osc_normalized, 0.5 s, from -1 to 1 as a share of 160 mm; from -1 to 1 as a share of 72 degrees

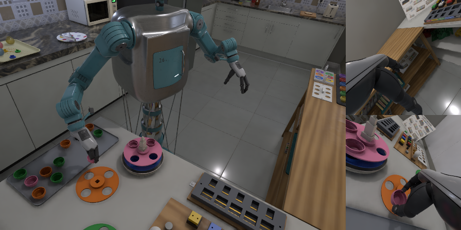R 217 -498 922, 0 -1 -100, 100 -2 0, 24, tips 15 19 124, 15 73 126, 6 44 67. L 360 283 1053, 0 0 -100, -100 0 0, 96, tips 15 12 123, 21 -106 124, 4 -106 125. Base. Camera 842 -706 1632, -54 58 -61, 69 72 8

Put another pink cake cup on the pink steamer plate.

[0.436, 0.547, 0.156, 0.004, 0.002, 0.006, 0.80, -0.002, -0.028, 0.007, -0.005, 0.024, 0.005, 0.000, 0.003, -0.015, 0.000, 0.000, 0.000, 0.000, 0.000, 0.000, -1.00, 0.000, 0.000, 0.000, 0.000, 0.000, 0.000, 0.000, 0.000, 0.000, 0.000, 0.000, 0.000]
